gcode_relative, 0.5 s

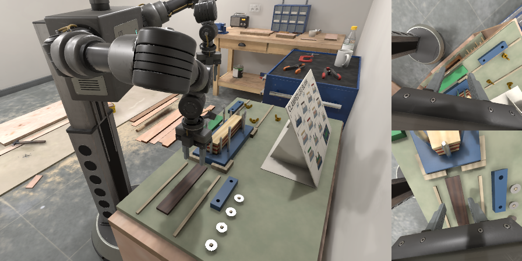R 403 -250 100, 0 0 -100, 91 -41 0, 52. L 409 211 216, 0 0 -100, 98 20 0, 53. Base. Camera 498 -843 600, -12 83 -54, 99 13 -2

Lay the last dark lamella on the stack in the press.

T1 G91 G1 X-2.1 Y-4.1 Z-20.2
